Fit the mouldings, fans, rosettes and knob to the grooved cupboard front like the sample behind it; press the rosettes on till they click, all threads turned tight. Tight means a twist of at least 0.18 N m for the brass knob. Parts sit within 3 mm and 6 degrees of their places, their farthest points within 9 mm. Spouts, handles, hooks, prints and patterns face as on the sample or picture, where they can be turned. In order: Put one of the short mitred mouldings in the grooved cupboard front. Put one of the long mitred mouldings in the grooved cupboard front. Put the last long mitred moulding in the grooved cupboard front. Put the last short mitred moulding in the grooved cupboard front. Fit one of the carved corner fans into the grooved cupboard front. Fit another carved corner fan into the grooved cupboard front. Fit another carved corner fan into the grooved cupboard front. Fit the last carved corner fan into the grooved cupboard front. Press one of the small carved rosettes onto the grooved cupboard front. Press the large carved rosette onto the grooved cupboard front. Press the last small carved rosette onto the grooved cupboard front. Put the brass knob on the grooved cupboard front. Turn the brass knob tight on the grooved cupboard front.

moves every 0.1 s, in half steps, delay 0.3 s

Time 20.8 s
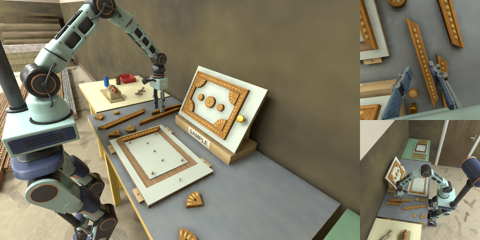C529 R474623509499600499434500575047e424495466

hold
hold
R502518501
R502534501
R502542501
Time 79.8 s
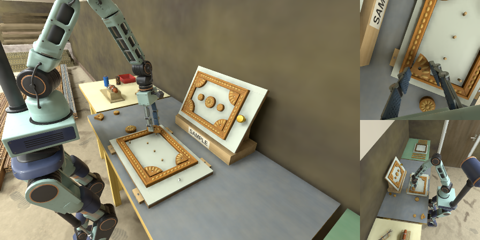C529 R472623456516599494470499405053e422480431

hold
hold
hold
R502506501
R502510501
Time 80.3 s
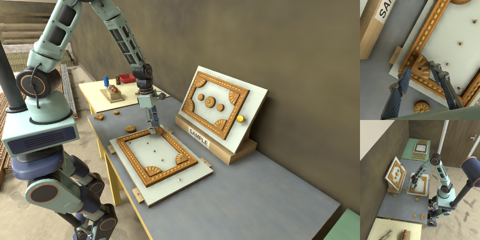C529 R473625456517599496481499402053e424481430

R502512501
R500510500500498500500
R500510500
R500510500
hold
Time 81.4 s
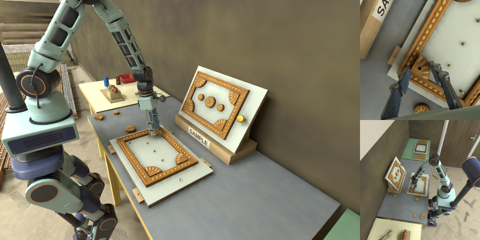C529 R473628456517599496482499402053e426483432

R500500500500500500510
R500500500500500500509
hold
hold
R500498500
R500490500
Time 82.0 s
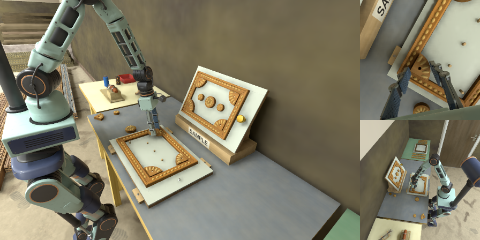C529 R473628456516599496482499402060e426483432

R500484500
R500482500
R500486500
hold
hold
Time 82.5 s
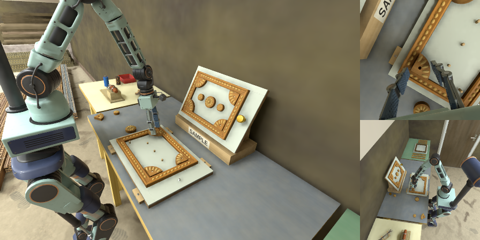C529 R473626456517599496482499402062e425482431

hold
R503502499501500507460
R503504499504500515460
R504506500505502519460
R502504501505500519460
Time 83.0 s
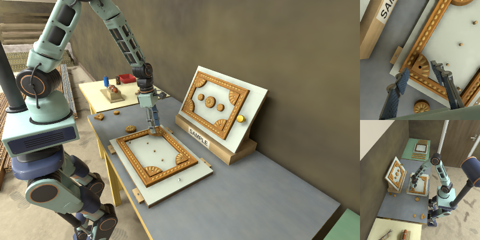C529 R473624456517599496482499402062e424481430

R502502501504500515460
R502502501504500511472
R502508501
R501514498
R500524500
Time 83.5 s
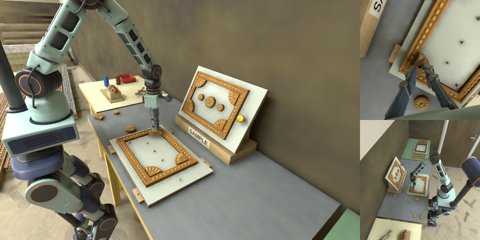C529 R474625456501600499481500402014e431486421

R500530500
R500530500
R500526500
R498522499
hold
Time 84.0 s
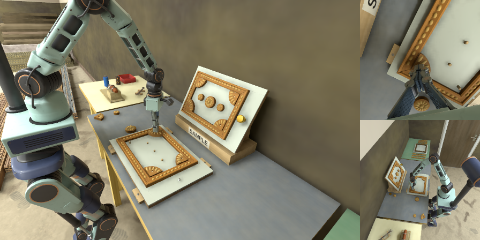C529 R474629456499600500481500402000e435488421

hold
R498530499
R498534499
R498536499
hold
hold
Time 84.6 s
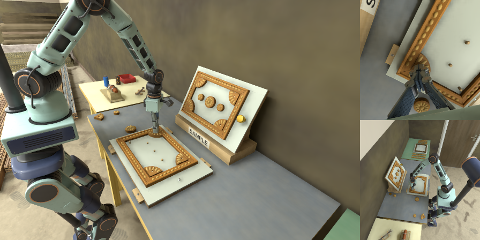C529 R474630456500600500481500402000e435489421

R498538499
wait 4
R498520499499500502540
R495500502499502502540
R478476510500508500540
R455454522500514500540
R431456537500522500540
R411476548500528500527
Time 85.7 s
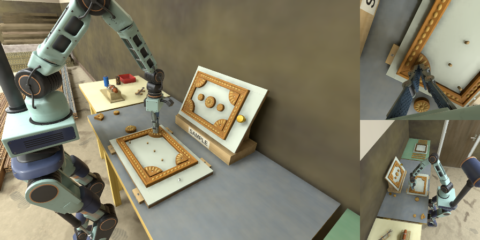C529 R474629456499600500481500402013e435489421

R400492554500530500500
R400498554500532500500
R401502552502532501500
R400502554502532501500
R400502554501532503500
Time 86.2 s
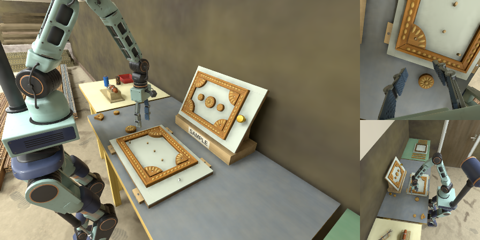C529 R454621466500600500461500408072e420479429

R399502556499532502500
R399502556499532502500
R398504553501532503500
R400504554501532503500
R402502555501532503500
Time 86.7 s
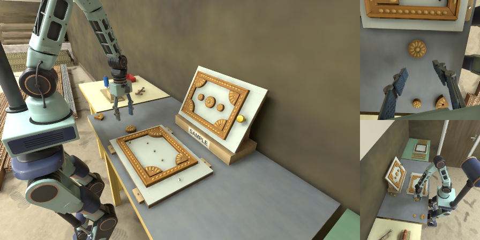C529 R426621481500600500435500424072e408475441

R399502556502532501500
R402504553502530501500
R417508544501528503500
R435510535501524503500
R463512521501516503500
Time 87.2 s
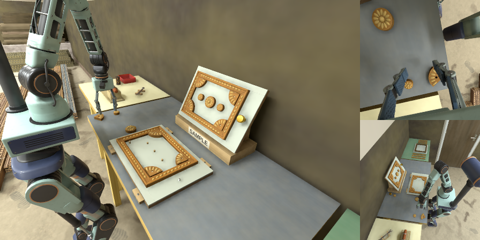C529 R399622495500600499415500447072e395475453

R483514510501510503500
R494510504
hold
hold
hold
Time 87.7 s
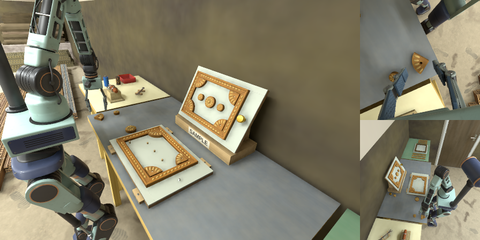C529 R384624503499600499407499464072e389477461

R501518498500498500500
R500536496500496500500
R500542496500496500500
R501536498
R500526500
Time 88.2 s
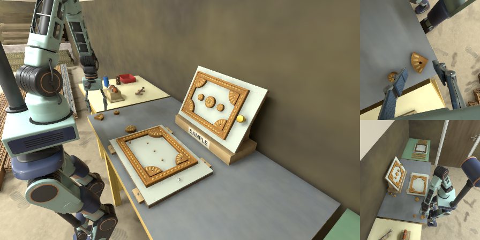C529 R384626503499600500407499464072e389478463

R500516500
hold
hold
hold
R500500500498500499471
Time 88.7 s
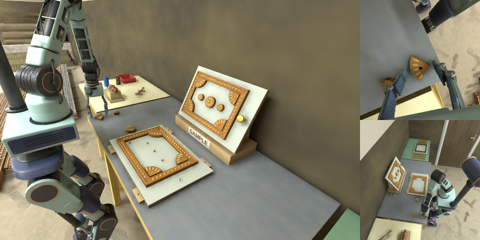C529 R384635503499600500407499463072e389483470

hold
hold
hold
hold
hold
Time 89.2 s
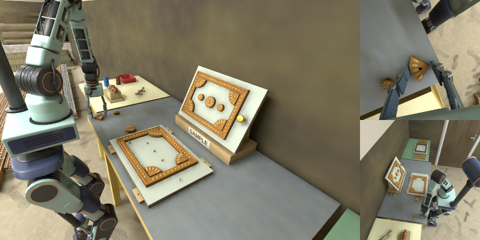C529 R384635502500600499407499463062e389483471

hold
hold
R500488500
R500468500
R510450493500502500500
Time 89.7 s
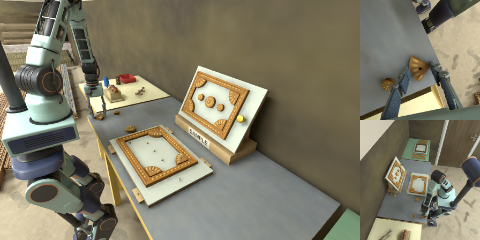C529 R384635502500600499407499463053e389483471

R527438483500506500500
R556442468500512500500
R585460450500516500500
R601480439500518500500
R609494436500520500500
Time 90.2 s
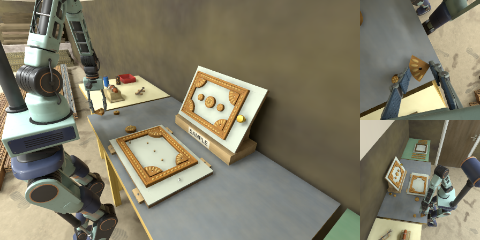C529 R388623500500600500406500466053e390477460

R610500435498522499500
R610500435498522499500
R603500429499520497500
R597500418499520497500
R585500406498522499500
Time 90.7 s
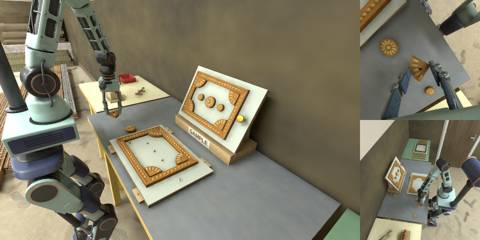C529 R415619484498600500401498484053e398472445

R570500395498522499500
R554502388499520497500
R539502382499520497500
R526508391498518499500
R520516410498516499500
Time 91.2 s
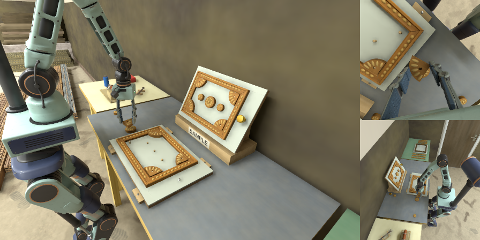C529 R438619459498600501400498503053e405472434

R513522440498514499500
R505524474497510501500
R501518494
R500508500
hold
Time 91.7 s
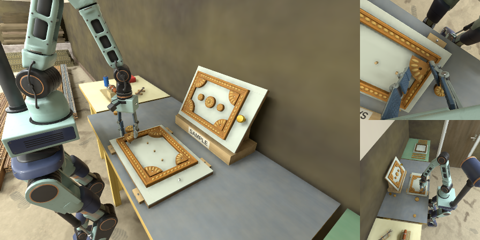C529 R445623436499600501402499519053e409473425

hold
R500506500
R499512502
R499512502
R500512500
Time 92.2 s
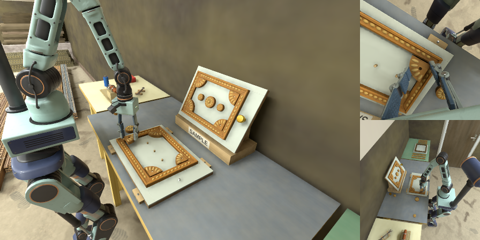C529 R444625436499600500402499519053e412474425

R500512500
R500512500
R500512500
hold
hold
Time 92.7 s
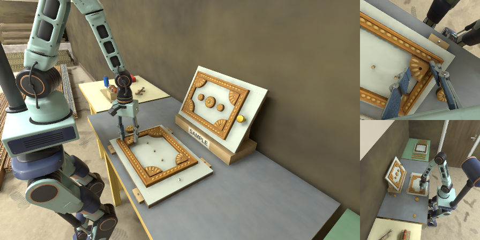C529 R444628436499600500402499520053e415475426

hold
R500500500
hold
hold
hold
R500500500500500500510
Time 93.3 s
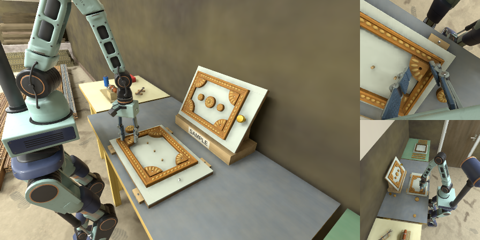C529 R444628436499600500402499519053e415476426

R500500500500500500509
hold
hold
R500498500
R500492500
R500486500
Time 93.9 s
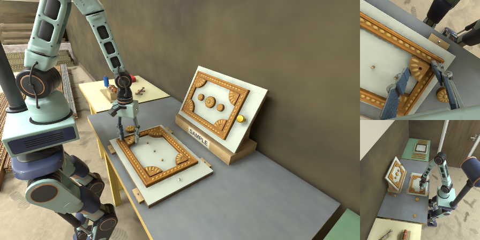C529 R444628436499600500402499519062e415476426

R500486500
R500488500
hold
hold
hold
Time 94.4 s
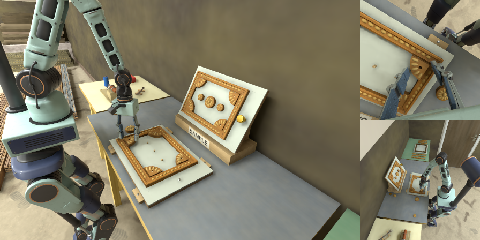C529 R444626436499600500402499519062e413474426

R499500502500500500460
R499502502500500500460
R497502501498500499460
R498502499498500499460
R498502499500500500462
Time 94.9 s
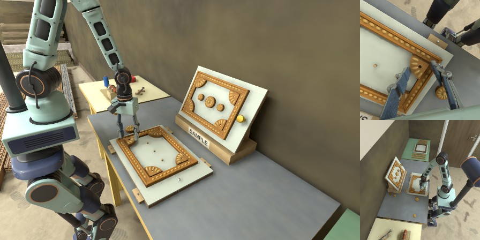C529 R444625436499600500402499519056e412474425

hold
R499508502
R499514502
R500522500
R500526500
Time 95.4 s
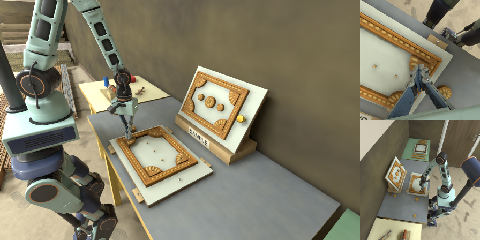C529 R444626436499600500402499520000e412474426

R498526499
R498526499
hold
R498522499
hold
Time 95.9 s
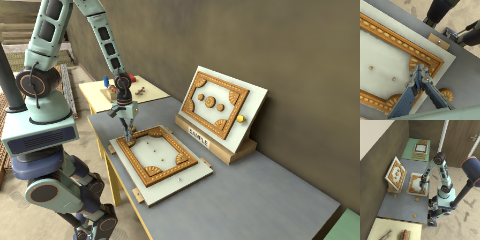C529 R444629436499600500402499519000e417476427

hold
R498502499500500500540
R497482503500500500540
R490462524500502500540
R481454553500504500536
R475470583500506500500
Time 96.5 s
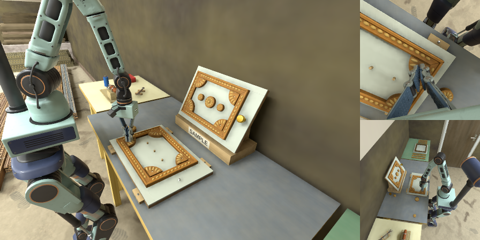C529 R444629436499600500402499519011e416476427

R467490601500508500500
R461500609500510500500
R457502608502510501500
R453502606502510501500
R449502606502510501500
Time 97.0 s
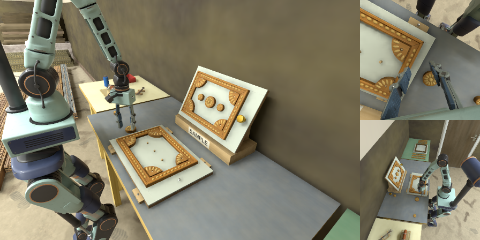C529 R437622456500600499403500525054e405472433

R447502606502508501500
R448502604504508502500
R445502605503510503500
R446502603502510501500
R446502603502508501500
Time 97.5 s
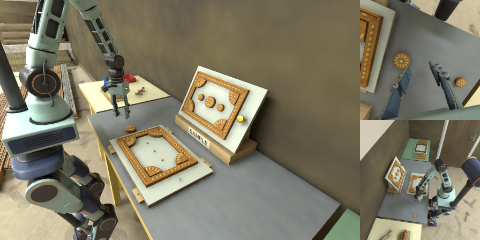C529 R423622484500600499406500533054e401474448

R448504599502508501500
R456508585502508501500
R467512566502506501500
R480514539502504501500
R493516516502504501500
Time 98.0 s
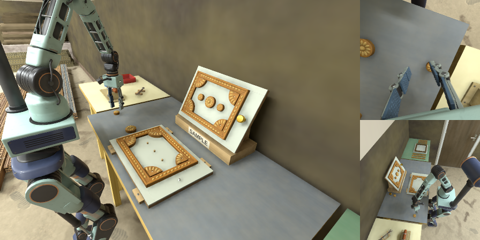C529 R409623512500600499409500541054e395479463

hold
R500504500
hold
R500500500
R502502501
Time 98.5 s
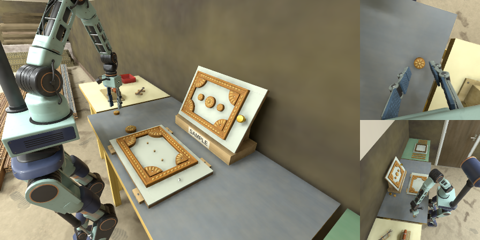C529 R405626519499600499410500544054e394484470

R501516498
R501532498
R501540498
R500536500501500498500
R501526498
R500516500
